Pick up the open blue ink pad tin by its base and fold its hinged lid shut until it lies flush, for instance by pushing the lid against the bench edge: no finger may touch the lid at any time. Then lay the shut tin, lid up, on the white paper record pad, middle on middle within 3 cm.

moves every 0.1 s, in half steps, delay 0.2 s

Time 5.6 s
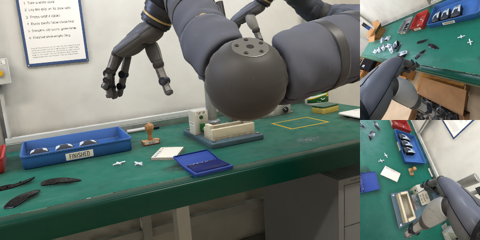C511 R546507531500600500409500542096t515488623i521606624m504606625r487607622l472604602e621489575 L477521438500600500591500458096t515512623i521394624m504394625r487393622l472396602e516513359

hold
R498500498 L500500500500502502500
R496502494502498500500 L502498502498506506500
R492506488504494500500 L504498502494510512500
R489508484506492500500 L506496502491516518500
R485510477506490500500 L506496504491520524500
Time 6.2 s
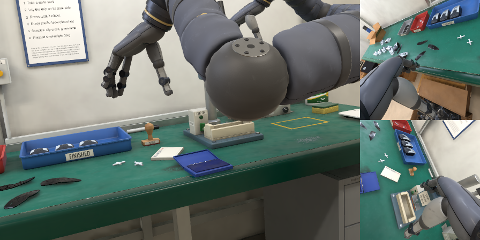C511 R545508530500600501409500541096t515488623i521606624m504606625r487607622l472604602e621489575 L477521438497600499589502455096t515512623i521394624m504394625r487393622l472396602e516513359

R479512471508488500500 L506496504491522526500
R475516465512484500500 L506496504491522526500
R473518463512482500500 L506496504489522526500
R471518461512482500500 L508496504489522526500
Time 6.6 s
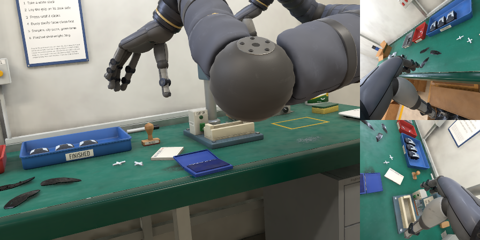C511 R541510525499600507406497533096t515488623i521606624m504606625r487607622l472604602e615489573 L478520439479598493580514442096t515512623i521394624m504394625r487393622l472396602e517512357

R471520461512482500500 L508496504491522524500
R471518459514482500500 L506496502491522524500
R471518459514482500500 L506498502489522526500
R471518459512482500500 L506498502489524526500
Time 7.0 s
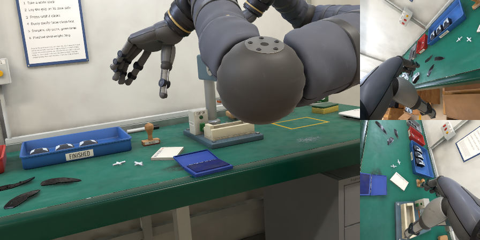C511 R535514517498599516402495519096t515488623i521606624m504606625r487607622l472604602e606489570 L479519440460591491566523428096t515512623i521394624m504394625r487393622l472396602e519513353

R471520461512482500500 L506498504489524526500
R471518461512480502500 L506496504491522526500
R471518461512480502500 L506498502491522526500
R471518461512482500500 L506498502489522526500
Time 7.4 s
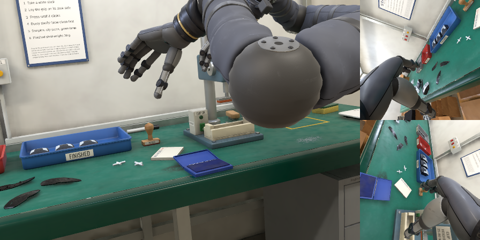C511 R528518509495597525400494505096t515488623i521606624m504606625r487607622l472604602e596489565 L479518441441580493547527416096t515512623i521394624m504394625r487393622l472396602e522513349

R471520459514482500500 L506498502489522524500
R471518459512482500500 L506498502491522524500
R473518461512482500500 L504498500491522526500
R473518461512482500500 L506498500489522526500
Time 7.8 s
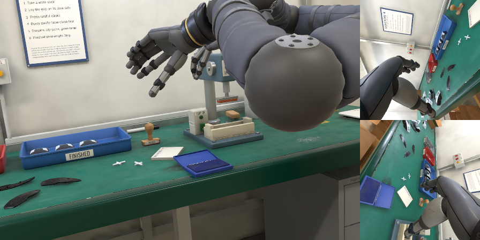C511 R522522500490594534401493490096t515488623i521606624m504606625r487607622l472604602e588489559 L480517441426568498527527408096t515512623i521394624m504394625r487393622l472396602e525513344

R473518461512482500500 L506498502489522526500
R473516463512482502500 L504498502491522526500
R475516465512484502500 L504500502491524524500
R479512471510486500500 L504498500489524526500
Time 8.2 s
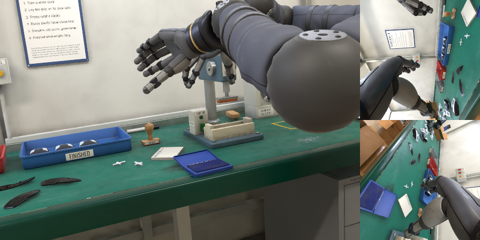C511 R516526492485590541403495476096t515488623i521606624m504606625r487607622l472604602e580489553 L480516442415552507506523403096t515512623i521394624m504394625r487393622l472396602e529512338

R485510477506488500500 L502498500489522526500
R489506484504492500500 L504498500489522526500
R492506490504494500500 L504498502491522526500
R496502494 L502498500491522524500
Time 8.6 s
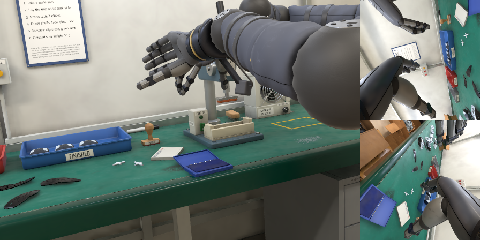C511 R511529486481587545406497466096t515488623i521606624m504606625r487607622l472604602e575489548 L481515443409536519486515402096t515512623i521394624m504394625r487393622l472396602e534511333

L502498500491520522500
L500498500491516520500
L500498500494512514500
L500500502498508508500
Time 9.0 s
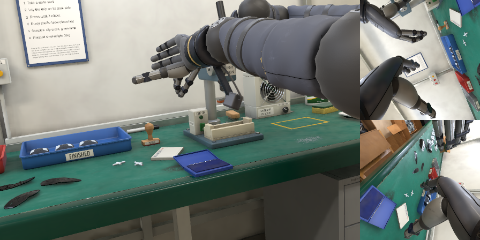C511 R510529485480587546407497464096t515488623i521606624m504606625r487607622l472604602e574489546 L481514443407521531469504405096t515512623i521394624m504394625r487393622l472396602e538508329

hold
L500500500
hold
hold
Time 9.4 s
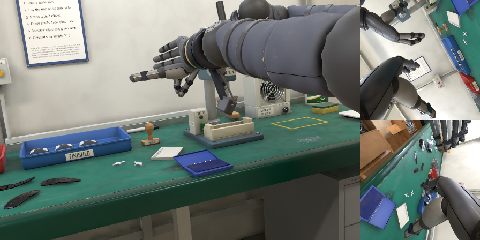C511 R510529485480587546407497464096t515488623i521606624m504606625r487607622l472604602e574489546 L481514444408517535464500407096t515512623i521394624m504394625r487393622l472396602e539508328

Rt500499499i500502499
Rt500492497i500509496m500505498r500502499
Rt498485492i500517490m500512493r500509495l499505497
Rt499481487i500522484m500520486r500516490l499511492
Rt500484487i500517488m500514489r500517488l498517485
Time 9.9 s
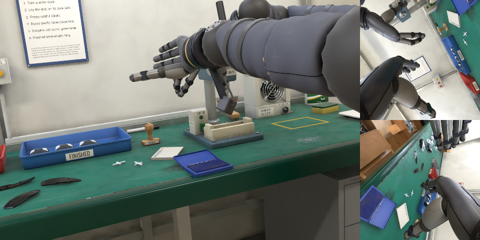C511 R510529485480587546407497464096t515483621i521609623m504609624r487608621l472605602e574489546 L481514444408517535464500407096t515512623i521394624m504394625r487393622l472396602e539507328

Ri500510490m500510491l499513488
Rt501494494i500504495m500506495r500508493
Rr500505495l499504495
Rl499503496
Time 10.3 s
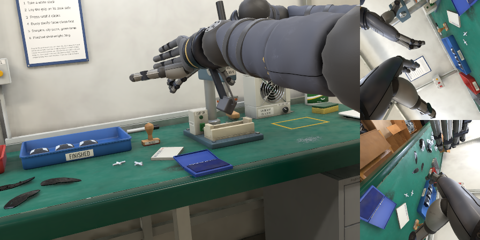C511 R510529485480587546407497464096t514465608i521629608m504627610r487626609l470621588e574489546 L481514444408517535464500407096t515512623i521394624m504394625r487393622l472396602e539507328

R500500500 Lt500501499i500498499
Lt500508497i500491496m500495498r500498499
Lt499515492i500484491m500490494r500492495l499495497
Lt500520487i500479485m500482487r500485490l499489492
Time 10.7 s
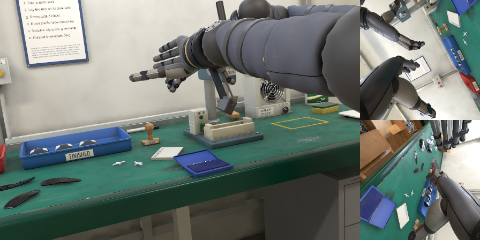C511 R510529485480587546407497464096t515464606i521630607m504630608r487630604l470623586e574489546 L481514444408517535464500407096t515512623i521394624m504394625r487393622l472396602e539507328

Lt501516487i500484488m500482486r500483488l498483485
Lt500509491i500490490l499487488
Lm500493495r500492494
Lt499502498i500498497r500494495l499496495
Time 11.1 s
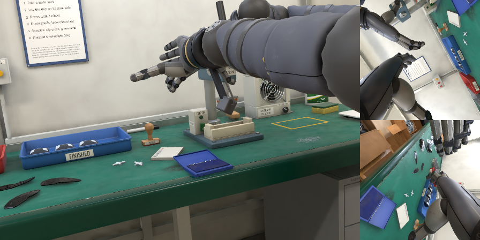C511 R510529485480587546407497464096t515464606i521630607m504630608r487630604l470623586e574489546 L481514444408517535464500407096t516534609i521374611m504374611r487376610l470382591e539507328

Lt500501499l499497496
R500504500 L502504500r500498498
R500512500e500514500 L502514500e500510500
R500526500e500528500 L500526500e498524500
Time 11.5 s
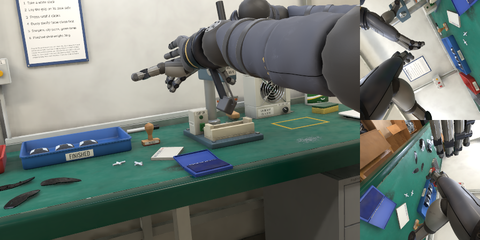C511 R510529485480587546407497464096t515464606i521630607m504630608r487630604l470623586e574489546 L481514444408517535464500407096t515536606i521371607m504370608r487369605l470377586e539507328

R500538500e500538500 L498536500e498538500
R500546500e500546500 L500546500e500548500
R500554500e500552500 L500556500e500552500
R500556500e500552500 L502558500e500550500
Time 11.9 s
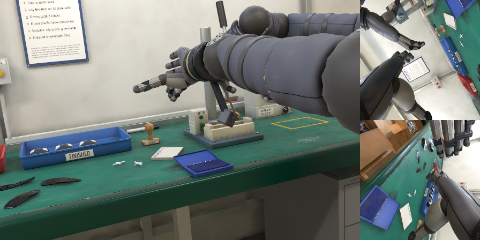C511 R510536485480587546407497464096t515464606i521630607m504630608r487630604l470623586e574495546 L481521444408517535464500407096t515536606i521371607m504369608r487369604l470377586e539512328

R500552500e500548500 L500550500e500548500
R500546500e500546500 L500544500e500546500
R502544500e500546500 L500544500e500544500
R502542500e500544500 L500542500e500542500
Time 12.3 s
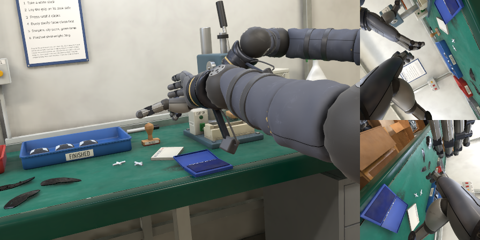C511 R510548485480587546407497464096t515464606i521630607m504630608r487630604l470623586e574506546 L481533444408517535464500407096t515536606i521371607m504369608r487369604l470377586e539523328

R500542502e500542500 L500542500e500542500
R500540502e500540500 L500540500e500542500
R500538500e500538500 L500538500e500540500
R500536500e500538500 L502538500e498538500
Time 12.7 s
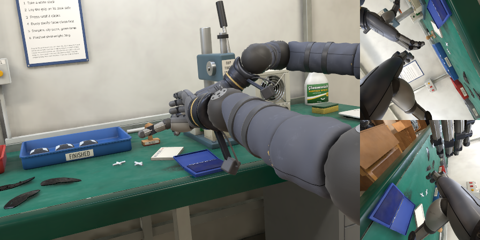C511 R510557485480587546407497464096t515464606i521630607m504630608r487630604l470623586e574515546 L481542444408517535464500407096t515536606i521371607m504369608r487369604l470377586e539533328

R500538500e500540500 L502538500e498540500
R500534500e500540500 L500534500e498540500
R500524500e500530500 L500524500e498532502
L500512500
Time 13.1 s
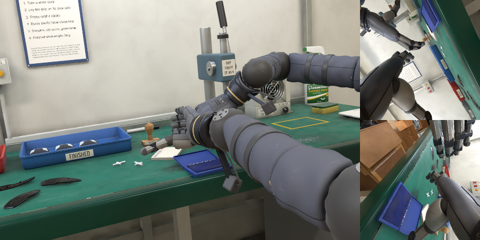C511 R510566485480587546407497464096t515464606i521630607m504630608r487630604l470623586e574524546 L481550444408517535464500407096t515536606i521371607m504369608r487369604l470377586e539542328

hold
hold
hold
hold
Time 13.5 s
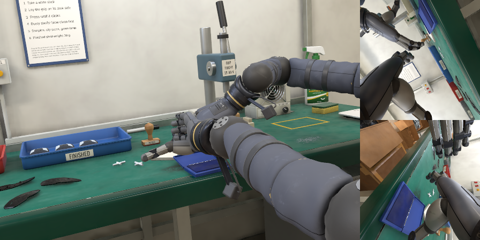C511 R510567485480587546407497464096t515464606i521630607m504630608r487630604l470623586e574528546 L481552444408517535464500407096t515536606i521371607m504369608r487369604l470377586e539546328

R500514500t500502502i500497502m500497502r500498502l501497504 L500504500502504504500t500498502i500502502m500503502r500503502l501503504
R502526502t500509508i500489509m500489509r500490509l502495506 L502508498506512508500t500491508i500511509m500512509r500511509l502505506
R502536502t500507507i500499501m500499500r500495505l501498502 L502516496510520512500t500492507i500500501m500501500r500506505l501502502
R500540502t500500501i500499501m500499501r500499501l501498502 L504520494512524514500t500499500i500501501m500501501r500501501l501502502
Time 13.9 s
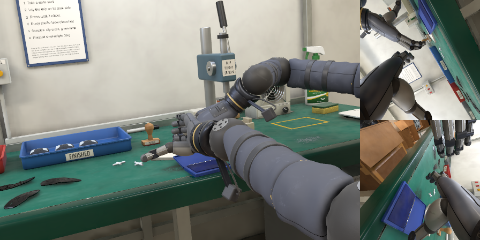C511 R510570485480587546407497464096t515465607i521628608m504628610r487629606l470621588e574528546 L482553444409515538462501407096t515535608i521372608m504371610r487371606l470379588e539546328

R500538500t500501501i500495504m500495504r500496503l500498502 L506524496512526514500t500499501i500505504m500504504r500504504l500503503
R500530500t500502501i500495504m500496504l500498502 L504522496512524514500i500506505m500504504r500504504
R502526500t500504502i500495504m500495504 L502522496511524516500i500506504m500506504r500505504
R500520500t500504502i500497502 L502524496513526516500t500498501i500503502m500504502
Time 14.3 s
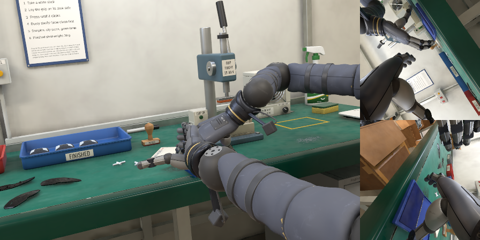C511 R510577485480587546407497464096t515470613i521622614m504622615r487623612l472617593e574532547 L483557443416502554446503416096t515530612i521378614m504377615r487378612l472384593e543550325

R500512500t500508505i500490507m500490507r500491506l500492506 L502524496513526518500t500497502m500503502
R500506500t500509506i500488508m500488508r500488508l500488509 L502524496513526518500t500496502
Rt500509505i500487507m500487506r500487506l500489508 L502524498515528519500t500498501i500502501m500501501
Rt501508505m500494503r500494503l500495503 L504526498515526517500t500499501i500501500m500500501e495552526
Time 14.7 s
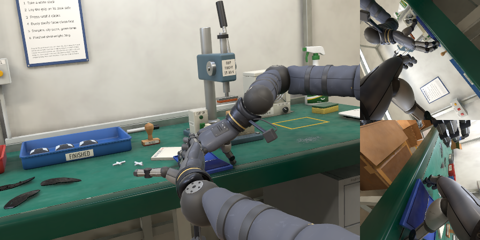C511 R510581485480587546407497464096t515476617i521616619m504615621r487615617l472611597e574535547 L484561443429485569430502428096t515526615i521382617m504382618r487381614l471385594e545559327

Rt501508504i501490504m500499500r500495501l501497502 L510532498517522517500m500499500e499556528
Rt501509504r500496500l501498501 L518540501523518519500m500500499
Ri501496501m500499500r500496500l500499501 L522546503527514519500i500499500
Rt502510504i501496502m500498501 L524548503527510519500
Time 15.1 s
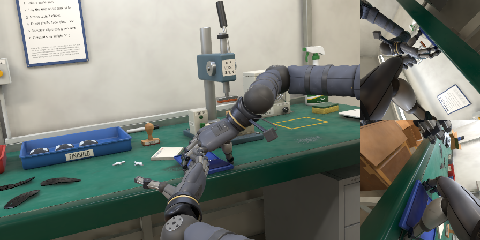C511 R510580485479587545407496464096t514481620i520609623m504607625r487605622l472602604e574534547 L486567442446467577418501443096t515525616i521383617m504381619r487381614l471385594e545570332

L522544501525508517500
L518534501520506513500
Rt502509503 L510520502512504506500
L504510502
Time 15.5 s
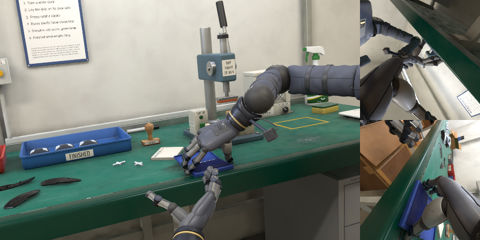C511 R511580485479587546407497464096t514482621i520609623m504607625r488602622l472600605e574534547 L492576442457446572414500449096t515524616i521382617m504382618r487381614l471385594e547584340

L500502502
hold
hold
hold
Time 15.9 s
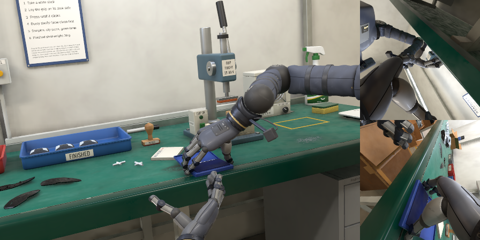C511 R511580485480587546407497464096t513482620i520609623m504607625r488602622l472600605e574534547 L493577443459443571413500450096t515524616i521382617m504382618r487381614l471385594e548588342

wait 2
R500506502 L510508504504502502500
R504506502 L524516509510504504500
R510504500 L541526517516506509500
R518502499500502500500t503508503i500495502 L557534524522508511500
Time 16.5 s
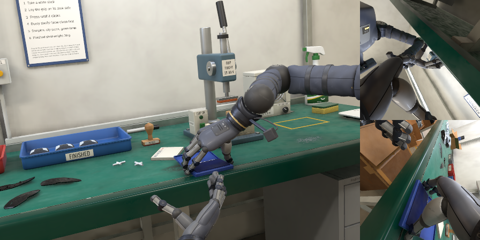C511 R511580485480587546407497464096t513482620i520609623m504607625r488602622l472600605e574534547 L494578443461441570413500451096t515524616i521382617m504382618r487381614l471385594e548588343

R530502497 L567540528528508513500
R538502495 L571542530528510513500
R546500494500502500500t504506503 L571538534528510513500
R554500492 L569530540530508515500
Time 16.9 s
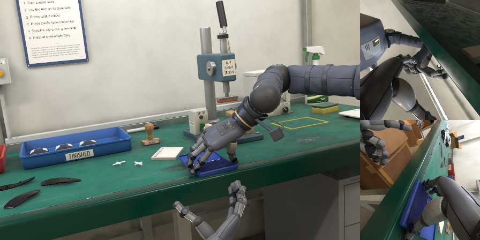C511 R515580484480587546406497465096t513484621i520610622m504609625r488602622l472600605e574534547 L507585448470426560410501456096t515524616i521382617m504382618r487381614l471385594e552598350

R558502490500502500500 L566520550530506513500
R558502490500504500500 L564510558530504513500
R556502492e496506496 L562504564530504513500e507530578
R550502492500502498500 L560500568528504513500e505524584
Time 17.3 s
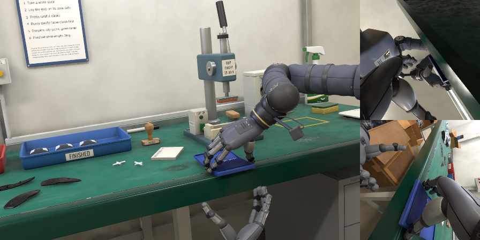C511 R526580482480587546406496466096t514484621i520610623m504608625r488602622l472600605e575533548 L523591457481412544408501461096t515524616i521382617m504382618r487381614l471385594e557608364

R542502493500502498500 L558500566528502511500e509520586
R534502493 L554500562526502509500
R524502495 L541500545520502509500
R516502499500502500500t502504502i500495502e498486496 L525498529512502506500
